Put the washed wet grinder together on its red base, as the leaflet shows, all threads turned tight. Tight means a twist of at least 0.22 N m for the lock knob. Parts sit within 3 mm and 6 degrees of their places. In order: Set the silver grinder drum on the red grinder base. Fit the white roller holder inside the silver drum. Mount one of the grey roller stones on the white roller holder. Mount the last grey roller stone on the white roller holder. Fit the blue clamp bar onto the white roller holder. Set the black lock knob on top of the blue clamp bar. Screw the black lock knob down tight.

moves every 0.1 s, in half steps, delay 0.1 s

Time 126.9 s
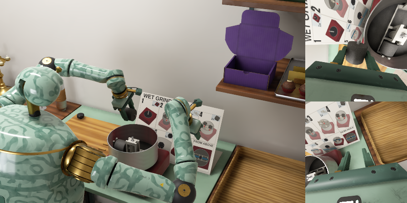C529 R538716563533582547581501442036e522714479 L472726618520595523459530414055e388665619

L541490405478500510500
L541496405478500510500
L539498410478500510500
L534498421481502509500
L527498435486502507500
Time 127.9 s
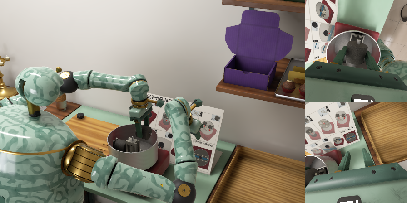C529 R538716563533582547581501442036e522714479 L488726582507600496456500410055e412671596

L500498500
hold
hold
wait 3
L497508497
L496526494499498497500
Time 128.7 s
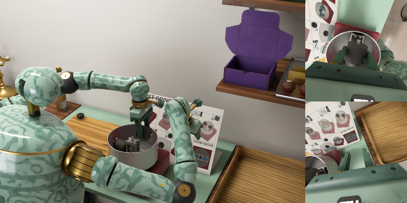C529 R538716562533582547581501442036e522714479 L488727582507600497456500410055e413672595

L495542496
L496552498
L498548499
L499536497
L497524497
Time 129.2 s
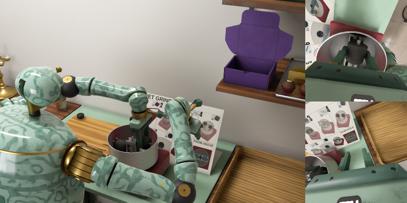C529 R538716563533582547581501442036e522714479 L488740581508600496457500410055e413678598

L498518499
L497518501
L498516499
L498516499
L498516499
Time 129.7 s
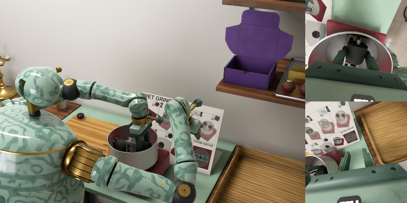C529 R538716563533582547581501442036e522714479 L488746581508600496457500410055e413682599

L498516499
L498516499
L498516499
L498512499
L500508500
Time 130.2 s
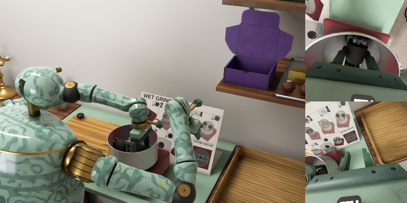C529 R538716563533582547581501442036e522714479 L487751581508600496457500410055e413685599

L498504499
L498502499
hold
hold
L500498500
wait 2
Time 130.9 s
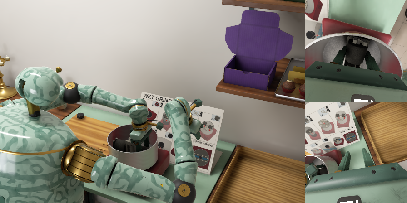C529 R538716562533582547581501442036e522714479 L488752581507600496457500410055e413686599

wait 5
L498496499500500500510
L498498499
hold
hold
L500500500
L500488500
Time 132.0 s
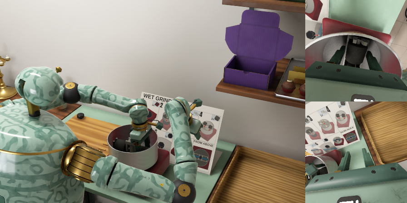C529 R538716562533582547581501442036e522714479 L487752581507600496457500410065e413686599

L499470497499500497500
L499442497
L498414499
L485410504
L462428511497500497500
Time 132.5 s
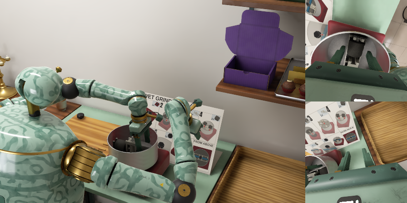C529 R538716563533582547581501442036e522714479 L488740581509600496457500410065e412679599

L437456522494500489500
L417482528490500482500
L408496528488500477500
L406502528488500477500
L403504529488500477500
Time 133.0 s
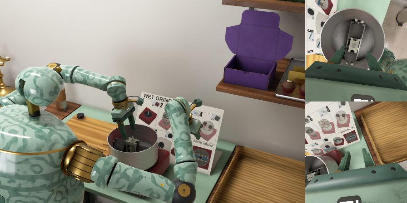C529 R538716563532582547581501442036e522714479 L470729587522597490457501410065e391672620

L403508529487500476500
L405512529488500479500
L405516529489500480500
L405518529491500485500
L403522530494500493500
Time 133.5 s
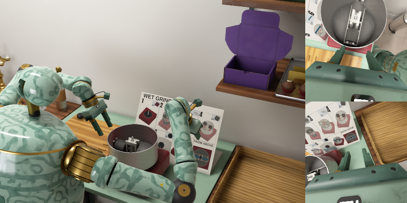C529 R538716563532582547581501442036e522714479 L447731595541589481457501410065e354682636

L403526530
L403526530
L403526530
L403528530
L402530532
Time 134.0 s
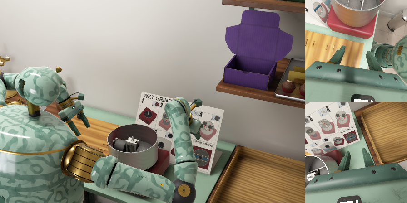C529 R538716563532582547581501442036e522714479 L418738604546586478457500410065e322689633

L402528532
L403528530
L401528530
L402528532502500501500
L402532532
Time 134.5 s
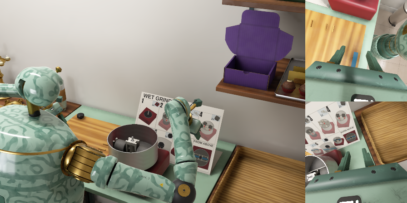C529 R538716563532582547581501442036e522714479 L391745613546586478457500410065e294693616

L415538527
L434544520
L458542514
L480534504
L493522501
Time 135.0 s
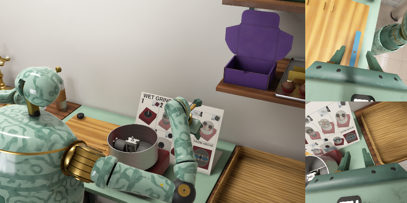C529 R538716562533582547581501442036e522714479 L372755619546586478457500410065e281694601

hold
L500502500
hold
hold
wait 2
L503512497499500502473
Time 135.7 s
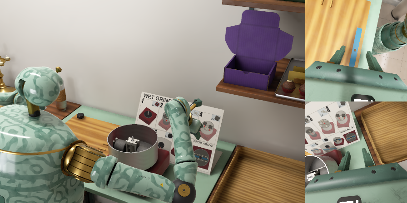C529 R538716562533582547581501442036e522714479 L371758619546586478457500410065e282694602

L510524493501502503500
L510536493
L507542494
L504540495
L501532498
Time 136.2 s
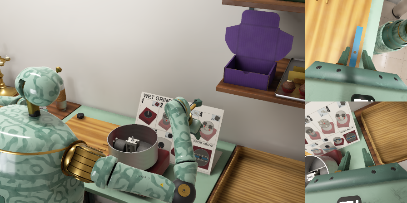C529 R538716562533582547581501442036e522714479 L373766618545587478456500410038e284695605

L500522500
L500514500
L498506499
hold
hold
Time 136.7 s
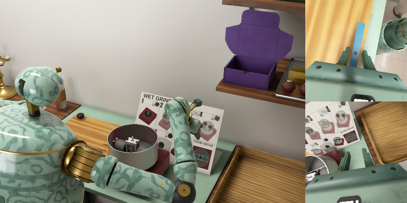C529 R538716563533582547581501442036e522714479 L373771618545587478456500410038e285696607

hold
hold
L500500500500500500462
hold
hold
hold
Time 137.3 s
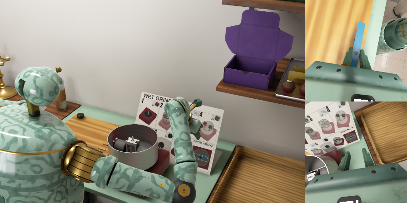C529 R538716562533582547581501442036e522714479 L373771618545587478456500410021e285696607

L500490500
L501476498
L503456497
L511436496
L526422492
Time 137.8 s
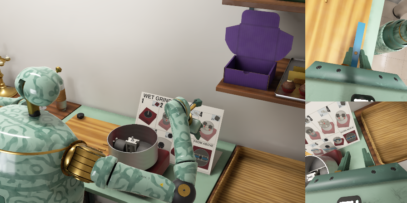C529 R538716563533582547581501442036e522714479 L374764618545587478456500410022e284695606

L543416487
L561420482
L572426478e545488556
L578430474
L580432475
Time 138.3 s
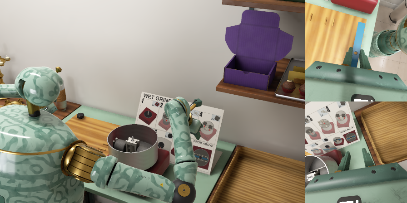C529 R538716563533582547581501442036e522714479 L389743614544587479456500410022e291693613

L580436475
L581438476
L585444473
L588450472e594462540
L592458472
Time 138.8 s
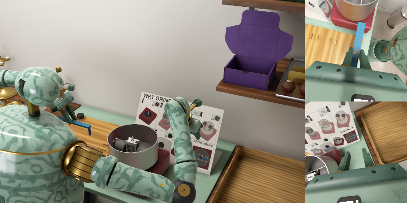C529 R538716563533582547581501442036e522714479 L411726606544587479456500410022e313686629

L595466471
L597474470499500497500
L599482470
L599490470
L599496470
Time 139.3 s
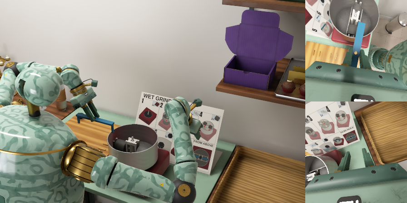C529 R538716563533582547581501442036e522714479 L438719598544587478456500410022e344678635

L599500470
L599500470
L594500472
L585502477
L569502483
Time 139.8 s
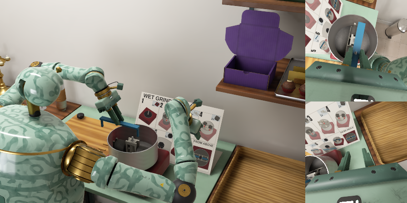C529 R538716562533582547581501442036e522714479 L465719590544587478456500410022e372676631

L551504488500498500500
L535508492
L520510496
L507506499
L500502500
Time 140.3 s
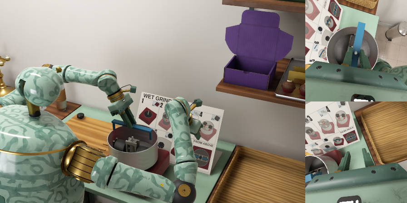C529 R538716562533582547581501442036e522714479 L477720587544587479457500410022e385676625

L500502500
hold
hold
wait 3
L497506501
L496522500500502500500
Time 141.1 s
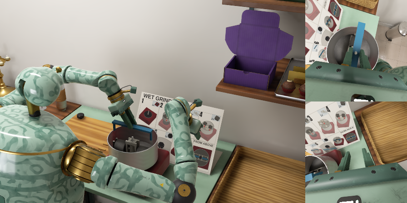C529 R538716562533582547581501442036e522714479 L477721587544587479457500410022e385677625

L496534500
L498540499
L498538499502500501500
L500526500
L498520499
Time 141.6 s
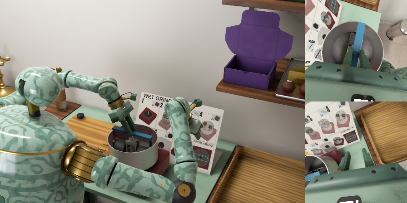C529 R538716563533582547581501442036e522714479 L476730587544587479456500410022e385682626

L498516499
L498514499
L498514499
L497516501
L497514501
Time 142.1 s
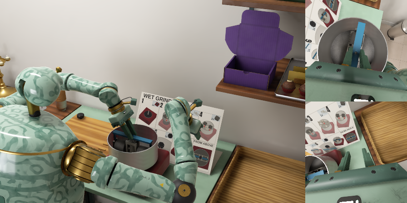C529 R538716562533582547581501442036e522714479 L476735587544587479456500410022e385685626

L498512499
L498510499
L498508499
hold
hold
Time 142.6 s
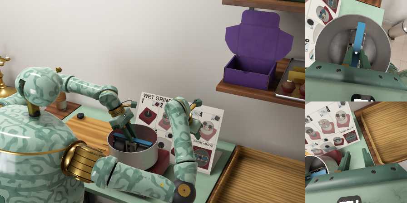C529 R538716562533582547581501442036e522714479 L476738587544587479456500410022e385686626

L500500500500500500500
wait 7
L500498500500500500533
hold
hold
hold
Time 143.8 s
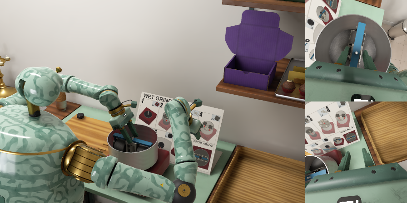C529 R538716562533582547581501442036e522714479 L477738587544587479456500410055e385686626

hold
L498488499
L498472499
L485462518500496500500
L467460544500488500500
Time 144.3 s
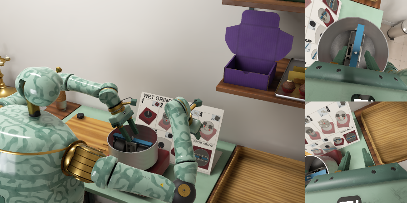C529 R538716562533582547581501442036e522714479 L476734587544587479456500410055e385685626

L450472565500480500500
L442490579500472500500
L440504585500466500500
L437510586501466498500
L437514586501466498500
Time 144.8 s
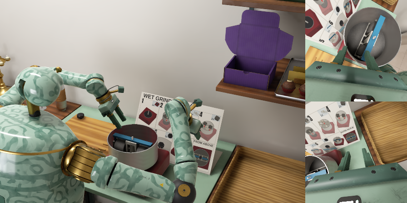C529 R538716563532582547581501442036e522714479 L462730608549587490480500402055e368681633

L438520584500466500500
L440524583502466501500
L440526583502466501500
L439528582500466500500
L438530584501464498500
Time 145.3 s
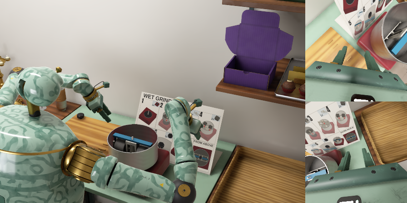C529 R538716562532582547581501442036e522714479 L445736631550586507513501401055e347685636

L438530584503464499500
L439530582502466501500e450510495
L439530582500466500500e457510494
L437528581501466498500e458514492
L437530581503466499500e462514492
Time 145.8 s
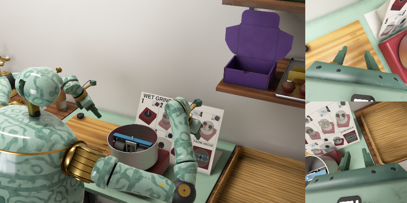C529 R538716562533582547581501442036e522714479 L428745655546586524545501411055e332689635

L437530581503464499500
L437530581501464498500
L437530581501466498500
L437528581501466498500
L435528580500466500500
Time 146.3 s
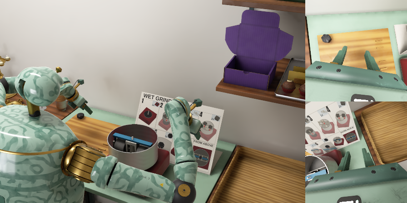C529 R538716563533582547581501442036e522714479 L410754677536585539572501430055e323694633

L435532580502466501500
L438534579503464499500
L445538567501470498500e504512500
L457544551501478498500
L475540530502486501500
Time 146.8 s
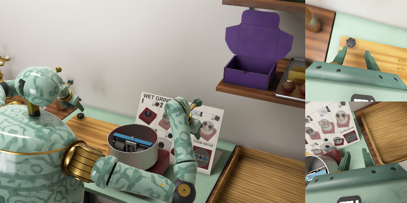C529 R538716563533582547581501442036e522714479 L394764698524584548590500455055e322698633

L491532511502494501500
L499518502
L500506500
L500500500
hold
hold
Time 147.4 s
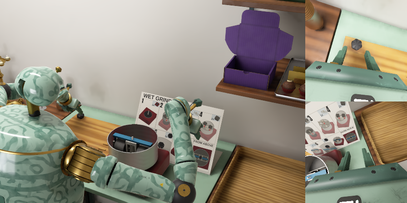C529 R538716563533582547581501442036e522714479 L391770701522584550591500460055e324702633

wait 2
L502508505500498500500
L508520512500496500500
L511530518
L510534522500498500500
L506532520
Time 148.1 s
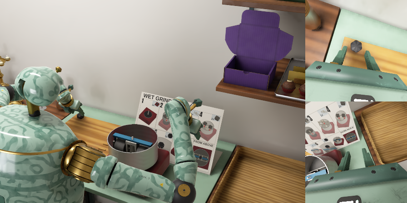C529 R538716563533582547581501442036e522714479 L393774704521584550592500461055e328704634

L506526516
L505518509
L502510505
L501502503
L499500502
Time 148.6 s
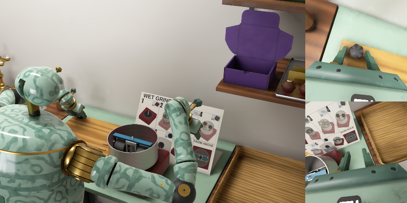C529 R538716563533582547581501442036e522714479 L395781708521584550592500462055e334708634

hold
hold
hold
L498498499501500498460
L498498499501500498460
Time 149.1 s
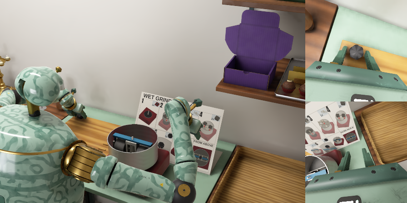C529 R538716563533582547581501442036e522714479 L395781708521584550592500462055e334708634

L501500498500500500460
L501500498
L501490498
L498476499
L502454495
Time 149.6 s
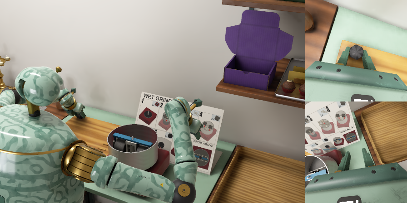C529 R538716563533582547581501442036e522714479 L395780708521584550592500462038e334708634

L508434486500502500500
L519428469500510500500
L535432443500520500500
L543440425500524500500e477464498
L550450415499526502500
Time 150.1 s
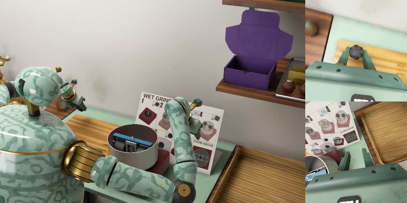C529 R538716563533582547581501442036e522714479 L400762699526584548588500453038e328700634

L554458410497528501500
L554460410498528499500
L554460410498528499500
L554460410500526500500
L555460409500520500500e522476505
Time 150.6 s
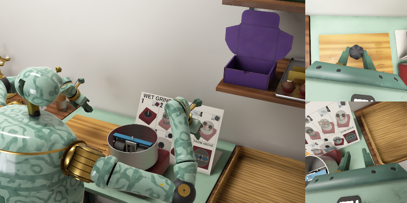C529 R538716563533582547581501442036e522714479 L415751675537584540573501432038e325694634

L552460409
L551460411
L551462411
L551460411
L551460413497502501500
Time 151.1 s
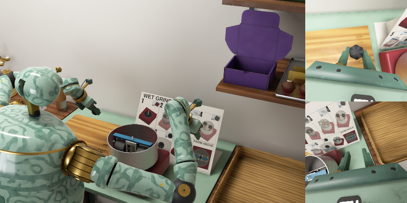C529 R538716563533582547581501442036e522714479 L429740650539584538569501428038e334687636

L549460412e568464500
L549460412500502500500e570462497
L550462410500508500500e571470493
L552464409498518499500e567472489
L553466408498524499500e563476487
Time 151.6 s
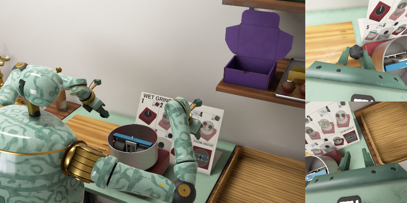C529 R538716562533582547581501442036e522714479 L443729625540584536565501424038e353679635

L553468408500528500500
L554476406500528500500
L555482404498528499500
L550490409500526500500
L545496420500524500500
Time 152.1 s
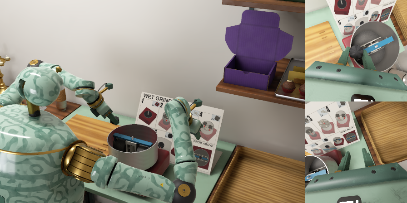C529 R538716562533582547581501442036e522714479 L458723600548585524544501410038e371673630

L537500433499518497500
L528502449499512497500
L518504466
L510508483500502500500
L503508493
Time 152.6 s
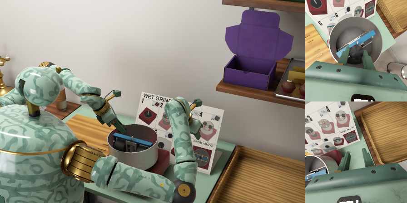C529 R538716562533582547581501442036e522714479 L466724585551584518533501406038e385673624

L500504496
hold
hold
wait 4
L505500502
L515502505
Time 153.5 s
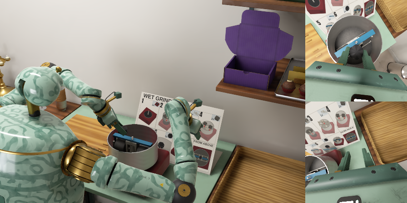C529 R538716562533582547581501442036e522714479 L467725584551584518532501405038e386674624

L523506508
L526506510
L528508511
L528514511499500497500
L521516507
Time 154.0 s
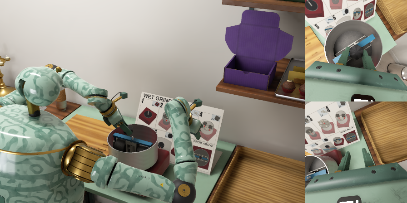C529 R538716562533582547581501442036e522714479 L473726587550585518532501405038e389676622

L511516505
L504512502
L500512500
L498512499
L498510499
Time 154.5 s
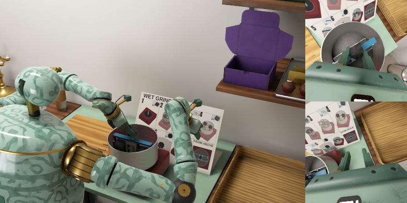C529 R538716562533582547581501442036e522714479 L476731588551584518532500405038e390680622

L498508499
L498510499
L498508499
hold
hold
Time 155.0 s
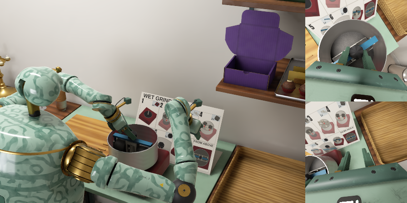C529 R538716562533582547581501442036e522714479 L476733588552584517532500405038e391681622

L500500500500500500500
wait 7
L500500500500500500514
hold
hold
hold
L498498499498500504500
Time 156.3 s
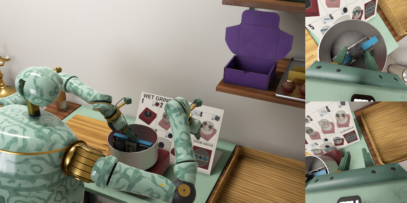C529 R538716563533582547581501442036e522714479 L476733588551584518532500405052e391681622

L498502499494500517500
L497506501491500529500
L498504499489500534500
L498502499489500534500
L496502498489500534500
